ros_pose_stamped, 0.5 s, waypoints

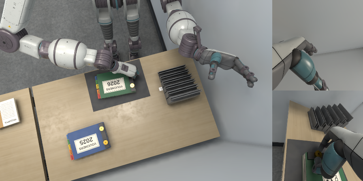R 380 22 46, 1 3 -100, 39 92 4, 8, tips 24 37 133, 26 77 136, 9 55 84. L 574 372 523, 81 -17 56, -22 -97 2, 119, tips 21 14 152, 30 -130 154, 6 -130 154. Base. Camera 703 12 1189, -19 3 -98, 13 99 1
right_pose: {position: {x: 0.3804, y: 0.0218, z: 0.0458}, orientation: {x: 0.197, y: 0.980, z: 0.018, w: 0.003}}
right_gripper: {position: 0.0084}
right_thumb: {thumb_x: 0.0241, thumb_y: 0.0374, thumb_z: 0.1334}
right_index: {index_x: 0.0262, index_y: 0.0774, index_z: 0.1355}
right_middle: {middle_x: 0.0089, middle_y: 0.0550, middle_z: 0.0839}
left_pose: {position: {x: 0.5744, y: 0.3715, z: 0.5234}, orientation: {x: 0.468, y: -0.043, z: 0.876, w: 0.105}}
left_gripper: {position: 0.1190}
left_thumb: {thumb_x: 0.0214, thumb_y: 0.0135, thumb_z: 0.1519}
left_index: {index_x: 0.0299, index_y: -0.1296, index_z: 0.1536}
left_middle: {middle_x: 0.0058, middle_y: -0.1301, middle_z: 0.1545}
base: {forward: 0.0000, left: 0.0000, turn_left: 0.000}

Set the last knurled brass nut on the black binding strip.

right_pose: {position: {x: 0.3786, y: 0.0213, z: 0.0463}, orientation: {x: 0.429, y: 0.903, z: 0.020, w: 0.006}}
right_gripper: {position: 0.0000}
right_thumb: {thumb_x: 0.0247, thumb_y: 0.0441, thumb_z: 0.1313}
right_index: {index_x: 0.0271, index_y: 0.0723, index_z: 0.1330}
right_middle: {middle_x: 0.0089, middle_y: 0.0544, middle_z: 0.0888}
left_pose: {position: {x: 0.5742, y: 0.3715, z: 0.5237}, orientation: {x: 0.468, y: -0.044, z: 0.877, w: 0.105}}
left_thumb: {thumb_x: 0.0213, thumb_y: 0.0135, thumb_z: 0.1519}
base: {forward: -0.0001, left: 0.0001, turn_left: 0.000}
